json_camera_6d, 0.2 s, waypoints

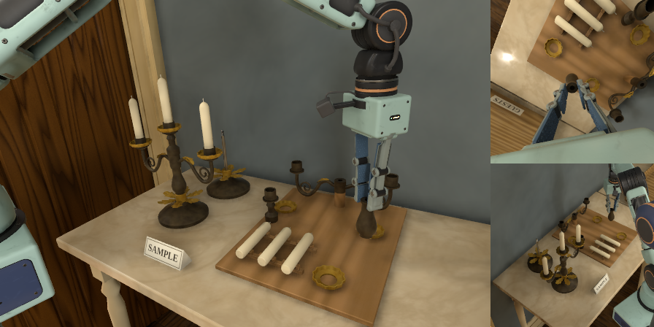R 223 56 585, 8 93 37, -30 -33 90, 25. Camera 428, -8 -93 -37
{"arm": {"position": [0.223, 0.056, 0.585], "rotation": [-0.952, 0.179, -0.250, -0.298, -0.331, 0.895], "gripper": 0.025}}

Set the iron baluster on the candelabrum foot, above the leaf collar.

{"arm": {"position": [0.201, 0.013, 0.593], "rotation": [-0.920, 0.209, -0.331, -0.384, -0.313, 0.869], "gripper": 0.001}}
